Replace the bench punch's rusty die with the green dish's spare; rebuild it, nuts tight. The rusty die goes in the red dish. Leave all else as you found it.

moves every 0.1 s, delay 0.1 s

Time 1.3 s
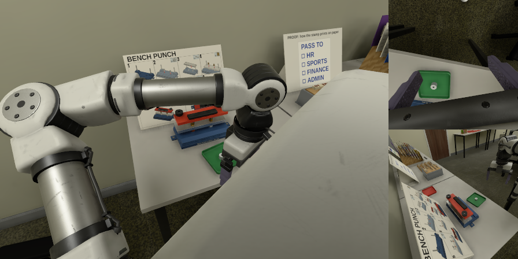C541 R529597320499600500431500428110e440545309 E454541

hold
B500499499
B499495495
B497489490
B495483486
B494477481
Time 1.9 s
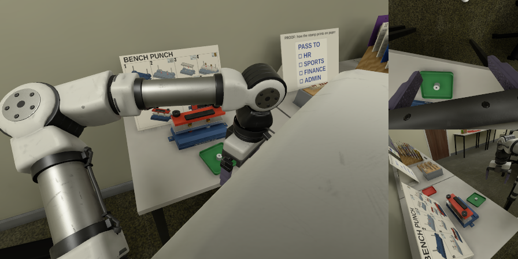C541 R529596320500600500431500428110e441545310 E454541

B493473477
B491469473
B490465470
B489462468
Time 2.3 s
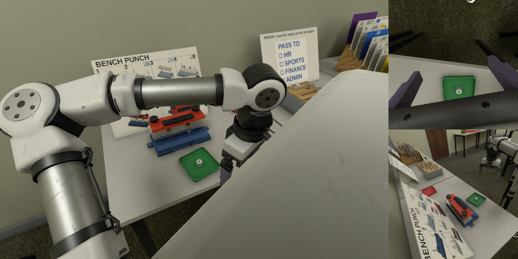C541 R529597320499600500431500428110e440545309 E454541

B489460466
B488459464
B487458463
B487457463
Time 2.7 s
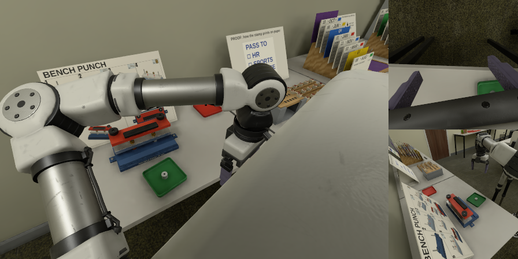C541 R529597320499600500431500428110e440545309 E454541

B488457463
B489459464
B489461466
B489464469
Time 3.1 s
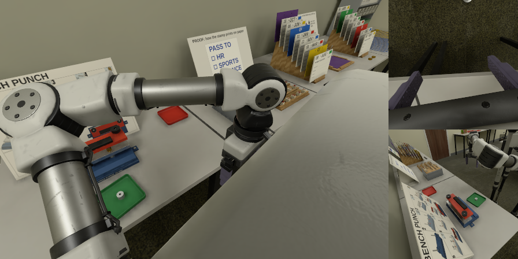C542 R529597320499600500431499428110e440545309 E454541

B490467472
B492471475
B494476478
B495481483
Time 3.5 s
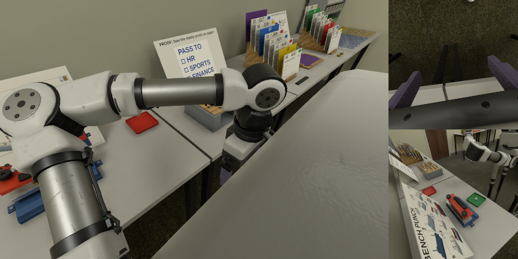C541 R529597320499600500431499428110e440545309 E454541

B496486488
B497491493
hold
hold
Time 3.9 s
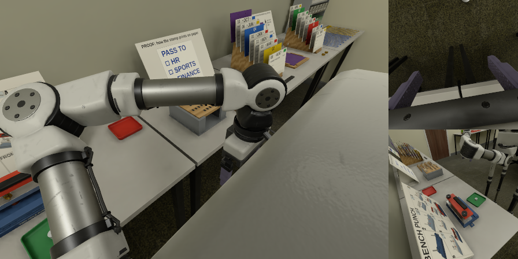C541 R529597320499600500431499428110e440545309 E454541

hold
E510500
E534499
E567498
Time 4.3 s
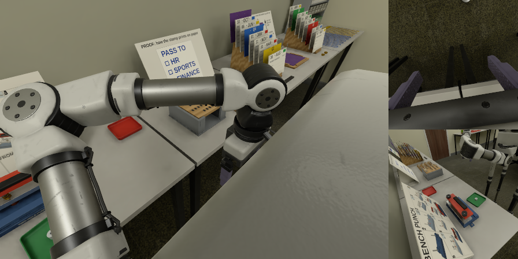C541 R530597320499600500430500428110e441545310 E455541

E600497
E624497
E633497
E625497
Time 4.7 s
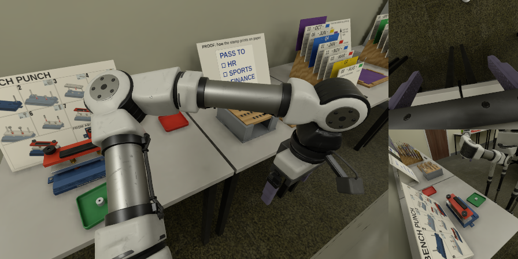C541 R559597305499600500410500457110e472546326 E475541

E602498
E566498
hold
hold
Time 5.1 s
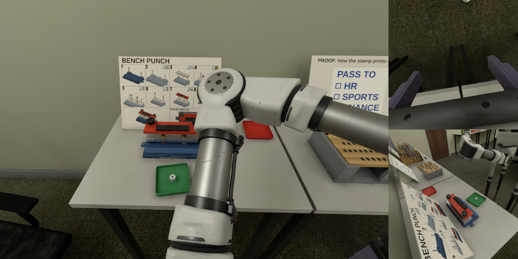C540 R587597271500600500400500502110e519546329 E502540

hold
hold
hold
hold
R494499509500500500460
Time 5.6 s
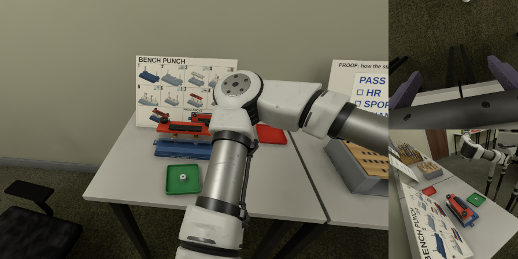C540 R589597267500600500400500507110e524546328 E505540

R486498521500501500460
R477498535500501500460
R470497545500502500500
R467496550500502500460
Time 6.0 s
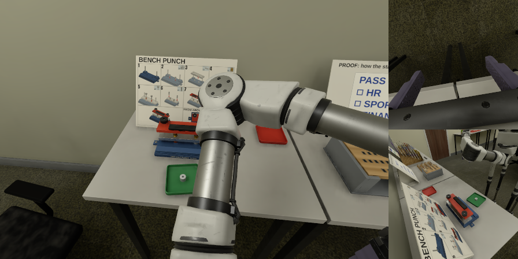C540 R583596275500600500400500508096e514549331 E505540

R466496551500502500500e441517504
R466496551501502500500e439504495
R466496552501503501500e440499490
R466496552501503501500e444494484
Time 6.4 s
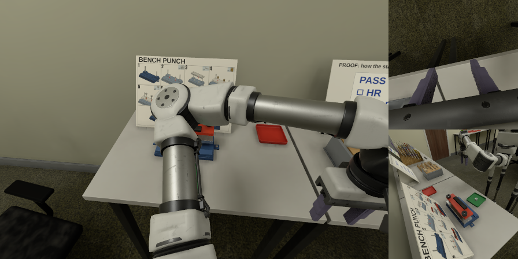C540 R569595296501600500401501511056e488555332 E505540

R466497552500502500500e450501484
R466496551500502500500e454497481
R466496551500503500500e461497481
R466496551501503500500e467496481
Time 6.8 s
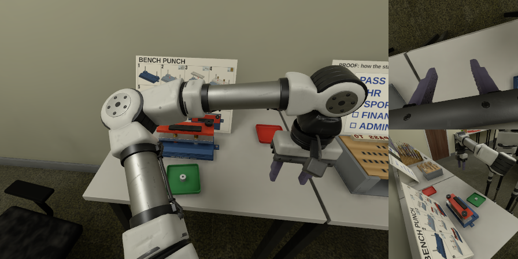C540 R554593318501600499401501515056e467554325 E505540

R466496551501503500500e473495482
R466496551501503501500e478497485
R466496551e484504491
R466497552500502500500e488501492
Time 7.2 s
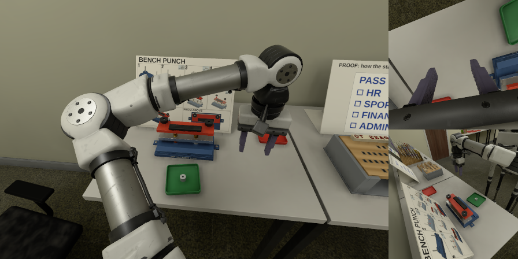C540 R539591339501600500402501519056e454553318 E505540

R467497552500503500500e491492490
R467496551501503500500e496493494
R467495550
R469496548501502501500
